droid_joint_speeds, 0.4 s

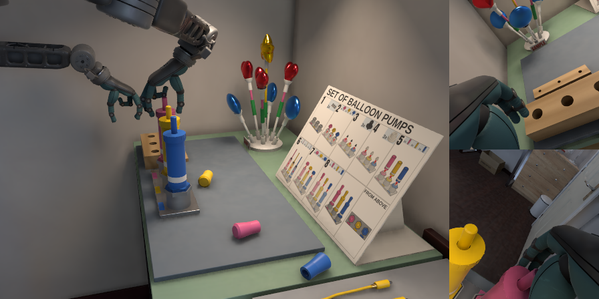R joints 65 -11 -94 47 104 -93 -121, 399 118 976, -1 1 -100, -100 2 1, 58, tips 15 10 124, 23 83 126, 6 84 125, -10 40 66. L joints -43 15 12 126 11 -48 13, 297 354 895, -1 0 -100, -98 -18 1, 61, tips 15 -9 125, 23 -84 126, 6 -85 126, -10 -40 66. Torso joints 532. Base. Camera 281 -912 1285, 25 89 -38, 96 -27 -1

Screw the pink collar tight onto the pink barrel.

[0.00, -0.02, 0.01, -0.04, 0.00, -0.03, -0.05, 0.39, 0.000, 0.000, 0.000, 0.000, 0.000, 0.000, 0.000, 0.000, 0.000, 0.000, 0.000, 0.000, 0.00, 0.00, 0.00, 0.00, 0.00, 0.00, 0.00, 0.37, 0.000, 0.000, 0.000, 0.000, 0.000, 0.000, 0.000, 0.000, 0.000, 0.000, 0.000, 0.000, 0.000, 0.000, 0.000, 0.000]
